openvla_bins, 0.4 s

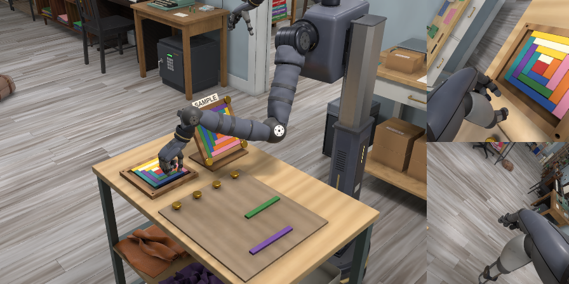R 120 -491 2021, 2 86 51, -76 -31 57, 96, tips 15 -12 123, 21 106 124, 4 106 125, -13 107 122, -28 104 102. L -142 104 1638, 17 85 50, 94 -30 19, 13, tips 15 -27 124, 15 -67 125, 6 -44 74, -10 -40 66, -21 -39 59. Base. Camera 992, -2 -86 -51

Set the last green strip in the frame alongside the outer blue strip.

128 128 128 128 128 128 255 128 128 128 128 128 128 128 128 128 128 128 128 128 128 128 209 145 98 131 189 174 34 128 128 128 128 128 128 128 128 128 128 128 128 128 128 128 128 128 128
